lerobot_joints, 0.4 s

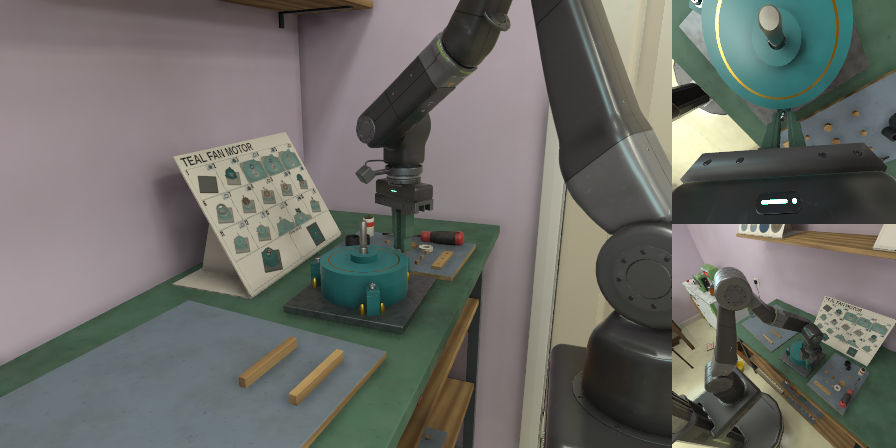R joints 26 34 93 1 53 -85, 447 -255 88, 0 1 -100, 86 -51 -1, 10. Torso joints 454. Base. Camera 187 648 403, 39 -88 -28, -92 -40 -3
{"j1.pos": 25.7, "j2.pos": 34.2, "j3.pos": 92.5, "j4.pos": 1.0, "j5.pos": 53.5, "j6.pos": -85.5, "grip.pos": 9, "t1.pos": 454.0, "forward.pos": 0.0, "left.pos": 0.0, "turn_left.pos": 0.0}

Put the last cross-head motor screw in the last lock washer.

{"j1.pos": 25.8, "j2.pos": 35.0, "j3.pos": 92.6, "j4.pos": 1.3, "j5.pos": 52.8, "j6.pos": -85.8, "grip.pos": 0, "t1.pos": 454.1, "forward.pos": -0.1, "left.pos": 0.0, "turn_left.pos": 0.0}
